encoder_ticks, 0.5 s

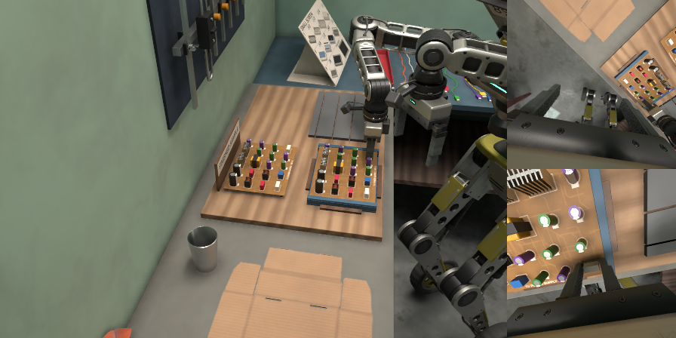R joints 97 44 -105 119 -90 79 -74, 372 -146 55, 0 0 -100, -52 -86 0, 32. L joints 134 27 -119 70 -52 99 -144, 490 191 326, 0 0 -100, 0 -100 0, 110. Torso joints 342. Base. Camera 1054 882 905, -23 -76 -60, -95 32 -3
3151,2546,858,3401,1020,2945,1203,32,3577,2360,697,2848,1454,3171,408,110,342,0,0,2048

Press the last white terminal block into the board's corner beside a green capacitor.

3222,2555,914,3403,1115,3014,1191,32,3577,2360,697,2849,1454,3170,408,110,342,0,0,2048
